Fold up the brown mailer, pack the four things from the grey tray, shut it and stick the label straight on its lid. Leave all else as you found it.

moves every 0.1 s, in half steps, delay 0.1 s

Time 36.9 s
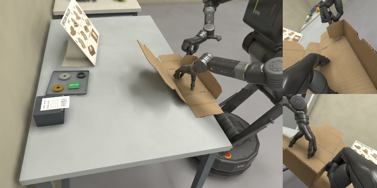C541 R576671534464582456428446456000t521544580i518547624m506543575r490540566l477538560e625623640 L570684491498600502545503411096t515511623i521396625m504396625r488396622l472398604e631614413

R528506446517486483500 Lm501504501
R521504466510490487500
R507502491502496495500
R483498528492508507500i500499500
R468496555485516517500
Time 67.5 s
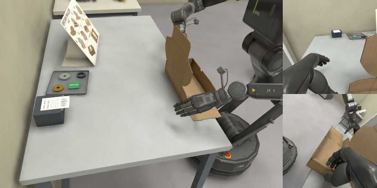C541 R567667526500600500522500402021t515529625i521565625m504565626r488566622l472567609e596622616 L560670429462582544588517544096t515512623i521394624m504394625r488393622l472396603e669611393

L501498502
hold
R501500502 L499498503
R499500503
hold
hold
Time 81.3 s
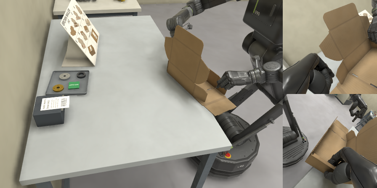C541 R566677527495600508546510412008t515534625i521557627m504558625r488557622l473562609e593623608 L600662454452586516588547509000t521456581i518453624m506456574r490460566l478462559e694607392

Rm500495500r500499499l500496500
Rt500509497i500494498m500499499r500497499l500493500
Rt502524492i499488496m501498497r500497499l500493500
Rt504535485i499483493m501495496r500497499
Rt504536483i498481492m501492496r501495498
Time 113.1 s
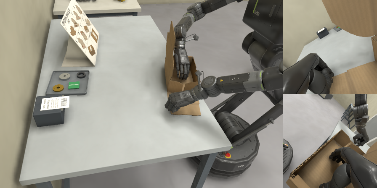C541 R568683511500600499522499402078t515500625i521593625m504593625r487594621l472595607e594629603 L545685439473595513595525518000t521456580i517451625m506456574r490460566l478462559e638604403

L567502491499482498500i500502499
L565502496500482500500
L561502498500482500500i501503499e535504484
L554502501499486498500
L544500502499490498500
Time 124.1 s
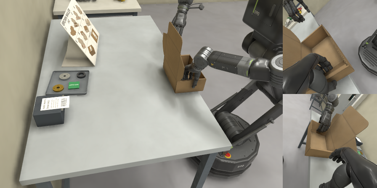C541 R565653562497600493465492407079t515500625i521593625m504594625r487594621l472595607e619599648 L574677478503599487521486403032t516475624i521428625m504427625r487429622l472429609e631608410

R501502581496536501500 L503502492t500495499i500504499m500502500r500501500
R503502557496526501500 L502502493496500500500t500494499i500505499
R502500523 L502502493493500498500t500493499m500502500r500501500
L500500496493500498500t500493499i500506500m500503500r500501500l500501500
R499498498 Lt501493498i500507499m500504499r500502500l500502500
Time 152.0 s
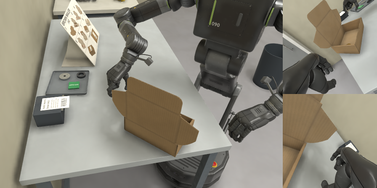C541 R482660438500600500423500436042t515508618i515586619m506543574r490540566l479539560e486616532 L594654378490599498597511521021t515471624i521435625m504435625r488434621l473432609e698593397

R409502570500516500500
R408504568500516500500
R408506568501518502500
R408506568501518502500
R409506570500516500500
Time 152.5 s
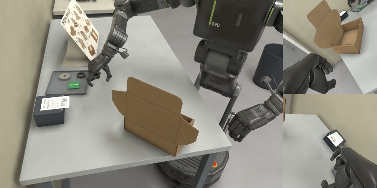C541 R459662455500600500415500448042t515508618i515586619m506543574r490540566l479539560e485608547 L594654378490599498597511521021t515471624i521435625m504435625r488434621l473432609e698593397

R407502570500516500500
R409504570500516500500
R408504568501518502500
R408504568501518502500e501480514
R410504567500518500500e499482509
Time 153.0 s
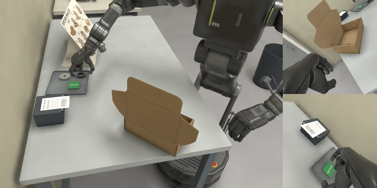C541 R435663472500600501408501461042t515508618i515586619m506543574r490540566l479539560e485601555 L594654378490599498597511521021t515471624i521435625m504435625r488434621l473432609e698593397

R408504568498516501500
R410504567501516502500
R410502567501516502500
R415504563501516502500
R446502543
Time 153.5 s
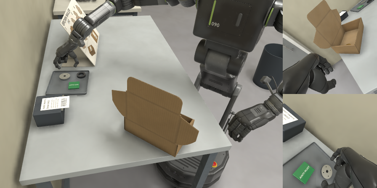C541 R412665489501600501403501475042t515508618i515586619m506543574r490540566l479539560e485599555 L594654378490599498597511521021t515471624i521435625m504435625r488434621l473432609e698593397

R479498517
hold
hold
R502498499500502500500
hold
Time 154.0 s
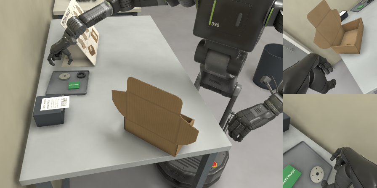C541 R405665495500600501402500479042t515508618i515586619m506543574r490540566l479539560e485600553 L594654378490599498597511521021t515471624i521435625m504435625r488434621l473432609e698593397

hold
R504526499
R504554499
R504572500
R504566499
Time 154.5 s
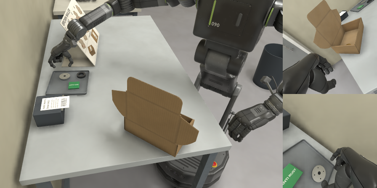C541 R405671495500600501402500480042t515508618i515586619m506543574r490540566l479539560e485603552 L594654378490599498597511521021t515471624i521435625m504435625r488434621l473432609e698593397

R504554499
R502542499
R503532501498500501500
R503524501t500502497i500497496
R502514499t500505492i500495492
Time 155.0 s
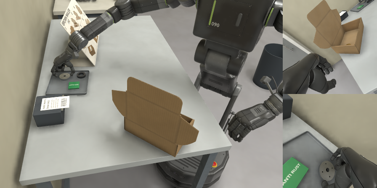C541 R406684495500600500402500480042t515508618i515586619m506543574r490540566l479539560e486609548 L594654378490599498597511521021t515471624i521435625m504435625r488434621l473432609e698593397

R502506499
R500504500t500504493i500496492
R500502500t501504496i501496496
R502502499t500501501i500499500
R502502499t500503502i500497502m500500499r500500498l500500499
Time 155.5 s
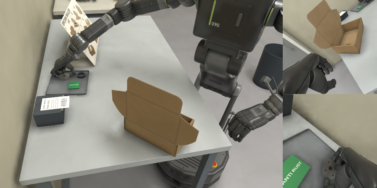C541 R406687495500600500402500480033t516514608i516580608m506543574r490540566l479539560e486611547 L594654378490599498597511521021t515471624i521435625m504435625r488434621l473432609e698593397

R502502499t499506502i500493501m500500497r500500497l500500497
Rt500507500i501491499l501500497
Rt500507499m500500497r500500497
Rm500500497r500500497l501501497
R502496499m500500497
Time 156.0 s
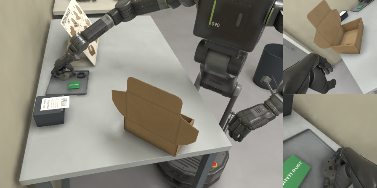C541 R406687494500600500402500480032t515515610i515579611m506543571r490540563l479539557e486611547 L594654378490599498597511521021t515471624i521435625m504435625r488434621l473432609e698593397

R502490499m500500497r500500497l500500498
R502480499m500500497r500500497l500500498
R500472500
R501464502m500500497r500501497l500501498
R503462501
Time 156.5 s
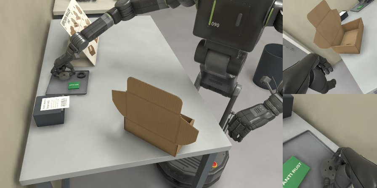C541 R406685494500600500402500480032t515515610i516579610m506544567r491540559l479540553e486610548 L594654378490599498597511521021t515471624i521435625m504435625r488434621l473432609e698593397

R502472499
Rm500501498r499501499l500501499
hold
hold
R502496499r500502499
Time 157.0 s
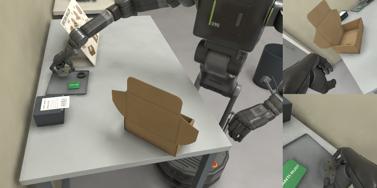C541 R406680495500600500402500480032t515515610i516579610m506545563r490542556l478541551e486607550 L594654378490599498597511521021t515471624i521435625m504435625r488434621l473432609e698593397

R506492498
R520474486
R537456473
R547444467
R551444465e495468515
R557452459500496500500
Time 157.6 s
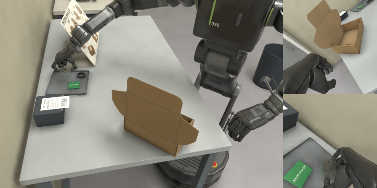C541 R411673490500600500402500480032t515515610i516579610m506545563r490543556l478541551e485604553 L594654378490599498597511521021t515471624i521435625m504435625r488434621l473432609e698593397

R565460451500490500500
R574474443502484499500
R583482438502480499500
R588488434499478498500
R590490433499478498500
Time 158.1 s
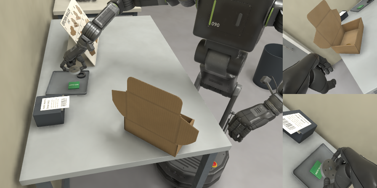C541 R430665476500600500405500469032t515515610i516579610m506545563r490543556l478541551e485600555 L594654378490599498597511521021t515471624i521435625m504435625r488434621l473432609e698593397

R590492433500478500500
R592492432500478500500
R590490433500478500500
R590490433499478498500
R588490434499476498500e498526462
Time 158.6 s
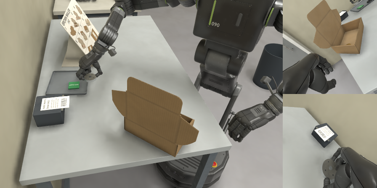C541 R450663461499600500412500453032t515515610i516579610m506545563r490543556l478541551e485605550 L594654378490599498597511521021t515471624i521435625m504435625r488434621l473432609e698593397

R588490434500476500500e498526456
R588490434500478500500e498528451
R592492432500478500500e502532444
R590492435500480500500
R590492435500482500500
